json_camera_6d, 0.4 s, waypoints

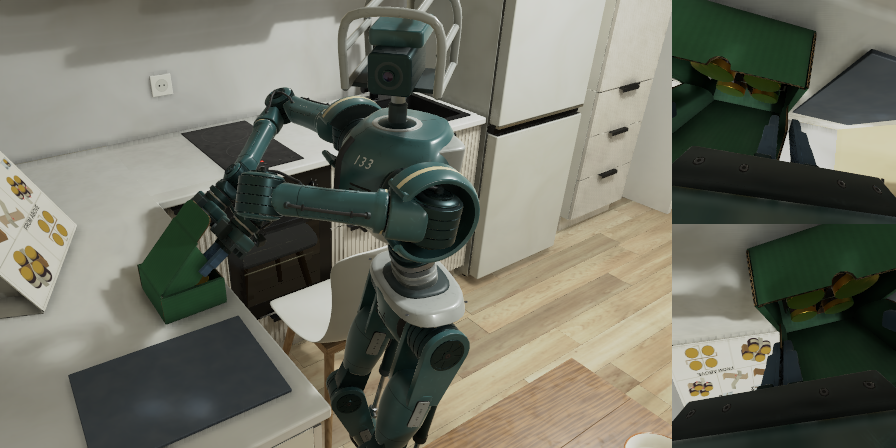R -386 34 1412, -69 72 -12, 54 40 -74, 2. L -304 101 1310, -67 73 -10, 55 41 -72, 16. Base. Camera 839, 0 -87 -49
{"right": {"position": [-0.386, 0.034, 1.412], "rotation": [0.481, 0.571, 0.665, 0.544, 0.401, -0.737], "gripper": 0.002}, "left": {"position": [-0.304, 0.101, 1.310], "rotation": [0.487, 0.546, 0.681, 0.554, 0.409, -0.725], "gripper": 0.016}, "base": [0.000, 0.000, 0.000]}

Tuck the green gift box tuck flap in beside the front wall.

{"right": {"position": [-0.389, 0.034, 1.413], "rotation": [0.485, 0.565, 0.667, 0.535, 0.411, -0.738], "gripper": 0.000}, "left": {"position": [-0.289, 0.080, 1.316], "rotation": [0.493, 0.543, 0.680, 0.552, 0.408, -0.727], "gripper": 0.016}, "base": [0.000, 0.000, 0.000]}
